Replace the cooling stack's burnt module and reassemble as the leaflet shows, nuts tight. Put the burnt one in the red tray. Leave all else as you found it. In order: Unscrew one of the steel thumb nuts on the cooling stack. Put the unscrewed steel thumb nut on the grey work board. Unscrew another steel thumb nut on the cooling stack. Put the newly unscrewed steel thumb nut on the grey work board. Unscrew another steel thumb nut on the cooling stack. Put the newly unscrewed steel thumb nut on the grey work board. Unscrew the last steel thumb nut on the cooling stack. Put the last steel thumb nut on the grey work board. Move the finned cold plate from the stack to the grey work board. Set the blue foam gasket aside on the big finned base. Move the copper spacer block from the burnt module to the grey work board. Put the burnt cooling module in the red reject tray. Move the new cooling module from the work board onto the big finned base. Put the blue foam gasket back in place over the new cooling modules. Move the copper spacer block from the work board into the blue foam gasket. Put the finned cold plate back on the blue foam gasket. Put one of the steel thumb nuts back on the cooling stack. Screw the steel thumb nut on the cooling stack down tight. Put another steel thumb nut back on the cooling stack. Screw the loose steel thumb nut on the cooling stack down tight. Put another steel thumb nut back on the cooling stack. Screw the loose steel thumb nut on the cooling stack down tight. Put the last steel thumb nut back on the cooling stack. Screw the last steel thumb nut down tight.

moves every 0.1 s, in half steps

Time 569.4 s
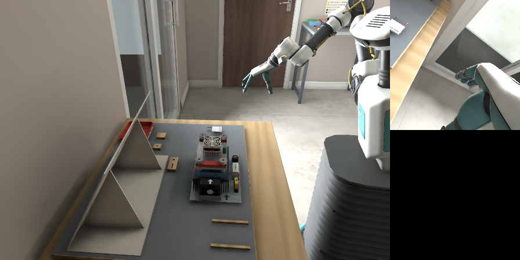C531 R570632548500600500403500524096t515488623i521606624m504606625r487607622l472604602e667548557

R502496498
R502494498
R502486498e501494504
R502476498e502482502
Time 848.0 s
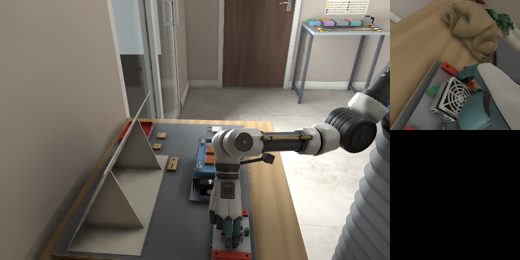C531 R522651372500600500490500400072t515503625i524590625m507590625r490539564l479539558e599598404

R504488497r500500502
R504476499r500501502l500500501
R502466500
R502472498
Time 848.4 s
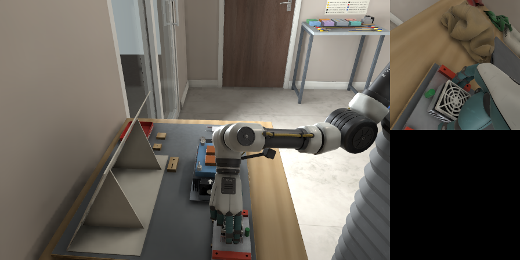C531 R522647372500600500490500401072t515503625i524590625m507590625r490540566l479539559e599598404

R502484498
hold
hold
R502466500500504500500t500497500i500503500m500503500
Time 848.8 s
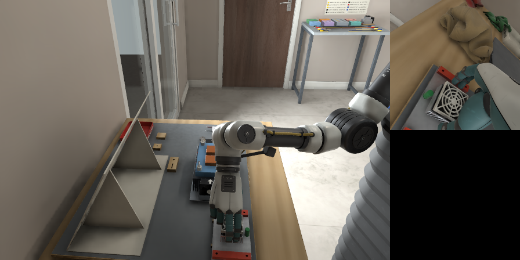C531 R522646372500600500490500400072t515503625i524590625m507590625r490540566l479539560e599598404

R502438502500512500500t500486499i500515499m500515500
R500430510500520502500t500485499i500516499m500516500
R499438525500524500500
R494452542500530500500t500496499
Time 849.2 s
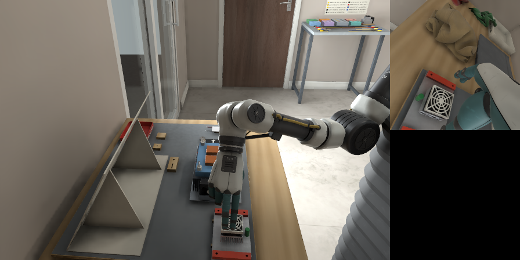C531 R521632375499600500475499403096t515489623i524605624m507606626r490540566l479539560e601599404

R491468557500536500500
R491476565500538500500
R490476563500538500500
R492476563502538500500
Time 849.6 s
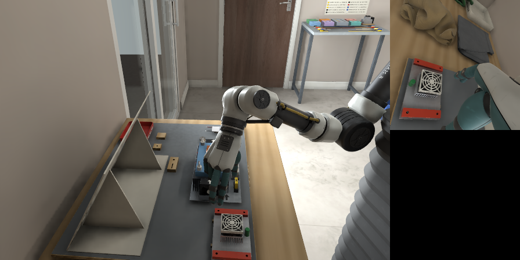C531 R519628387499600499453499412096t515488623i524605625m507606626r490540566l479539560e604602412

R492480561502538500500
R493484558500538500500
R493486558500538500500
R493488556500538500500
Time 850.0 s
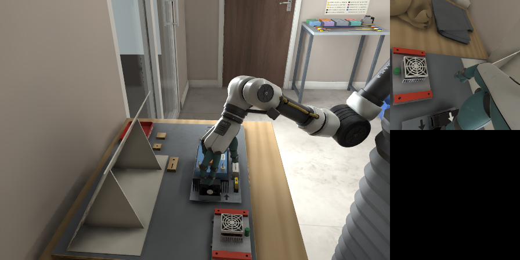C531 R517624402500600500428500431096t515488623i524605625m507606626r490540566l479539560e606604420

R493490555500538500500
R494492552500538500500
R496494552502538500500
R496496550502538502500
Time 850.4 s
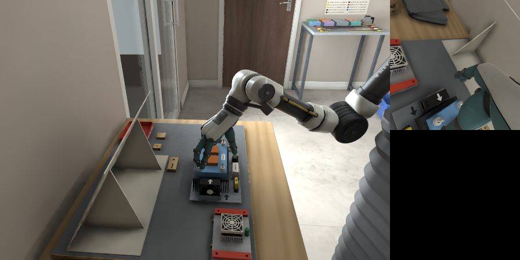C531 R515623413500600500412500453096t515488623i524605625m507606626r490540566l479539560e608605427

R495500548500538500500
R495498548500538500500
R496498550502540500500
R496498550502540500500
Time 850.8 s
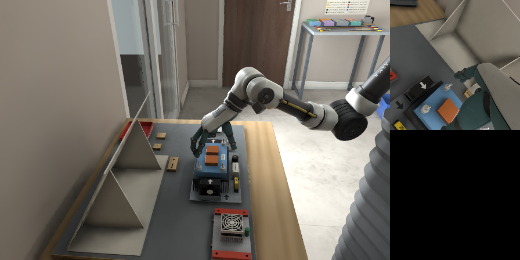C531 R514624424500600500402500480096t515488623i524605625m507606626r490540566l479539560e610606431

R495500548500538500500
R496502544500534502500
R496504542502532502500
R498510531502524500500
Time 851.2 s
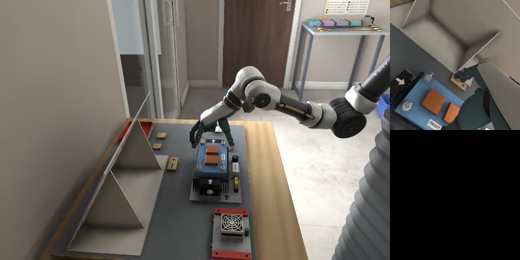C531 R513625432499600500400499502096t515488623i524605625m507606626r490540566l479539560e611606434

R500516518500516500500
R501512506500508500500
hold
R502498498
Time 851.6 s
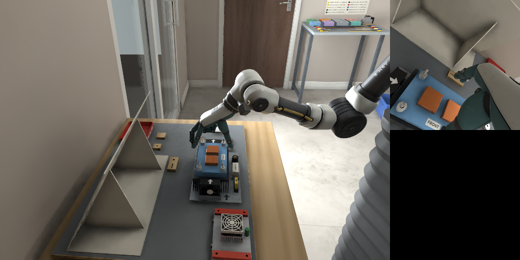C531 R512627435500600500400500510096t515488623i524605625m507606626r490540566l479539560e612606435

hold
R502500498
R502516498
R502534498
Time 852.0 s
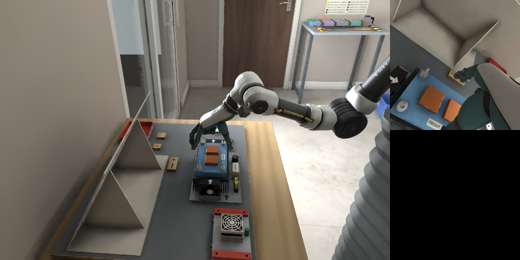C531 R512629435500600500400500509096t515488623i524605625m507606626r490540566l479539560e612606435

R504548499
R502548500
R502540500
R502526498
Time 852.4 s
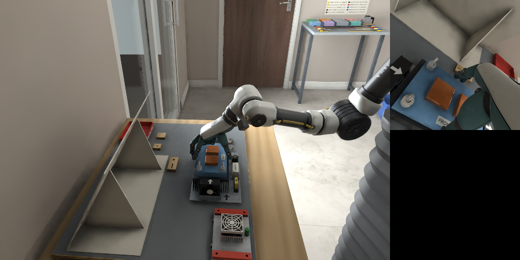C531 R512639435500600500400500509096t515488623i524605625m507606626r490540566l479539560e615608434

R504512497
hold
hold
hold
Rt500511501i500499500m500488499
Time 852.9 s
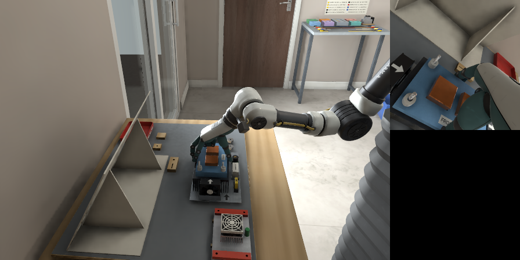C531 R512641435500600500400500509096t515488623i524605625m507606626r490540566l479539560e615608433

hold
Rt500499500m500488500
Rt500506502i500497501m500499501
Rt500515503i500493502m500496501r500500498l500500498
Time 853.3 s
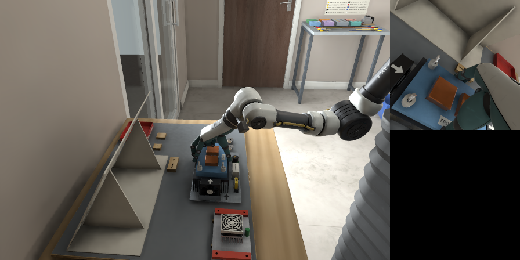C531 R512641435499600500400499509096t515488623i524603625m507599625r490540566l479539560e615608433

R502498500t500527503i500492502m500493500r500500497l501500497
R502498500t501528503i500491502m500491500
Ri499490503m499490500r500500497l501501497
Rt501524503i499489503r500500497
Rl500500498
